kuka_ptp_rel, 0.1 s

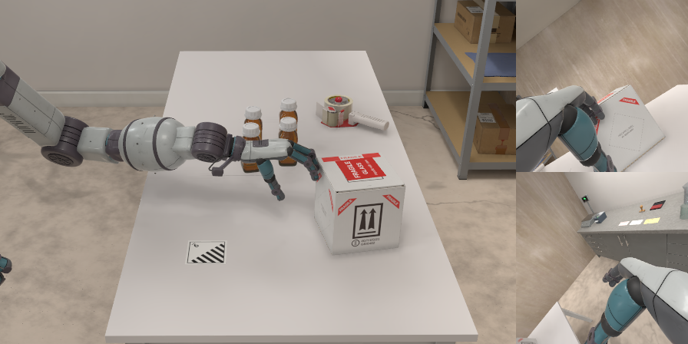R joints 77 25 -18 108 58 -92 84, 768 -61 511, 1 85 -53, 93 -20 -31, 119, tips 21 -14 152, 30 130 154, 6 130 155. L joints 9 35 33 101 -3 -37 41, 575 820 140, 44 44 -78, -56 -55 -62, 84, tips 17 8 153, 30 -99 155, 5 -96 154. Torso joints 474. Camera 1593 -357 1051, -61 62 -49, 71 70 0

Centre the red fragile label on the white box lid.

R: PTP_REL {A1 0.01, A2 0.00, A3 -0.01, A4 0.05, A5 0.00, A6 -0.02, A7 0.04}
L: PTP_REL {A1 -1.57, A2 1.80, A3 0.05, A4 -1.00, A5 2.98, A6 2.45, A7 -0.23}
L: GRIP(84.5)
